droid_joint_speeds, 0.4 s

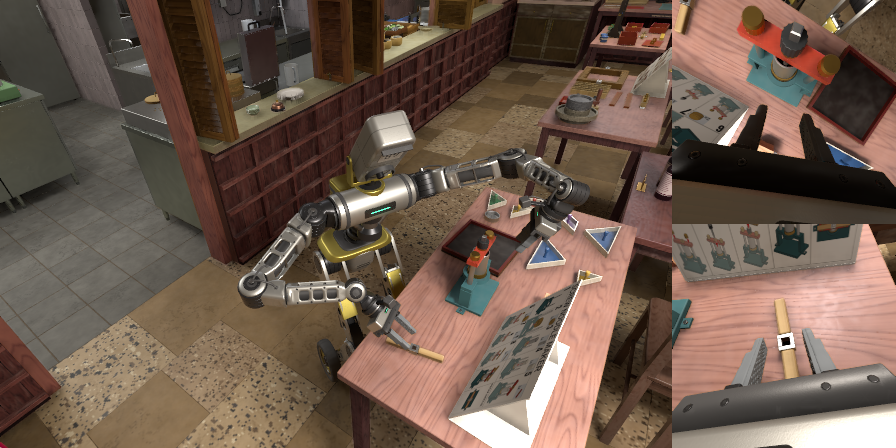R joints 68 60 -80 128 -137 46 42, 462 -110 54, 62 49 -62, 62 -78 0, 47. L joints 123 46 -110 70 -48 111 -108, 445 280 240, -30 -27 -92, -69 72 1, 43. Torso joints 299. Base. Camera 1043 -550 1009, -74 31 -60, 42 90 -6

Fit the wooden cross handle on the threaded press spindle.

[0.00, 0.00, 0.00, 0.00, 0.00, 0.00, 0.00, 0.57, -0.08, 0.07, -0.16, -0.27, 0.28, -0.14, 0.29, 0.61, 0.000, 0.000, 0.000, 0.000]
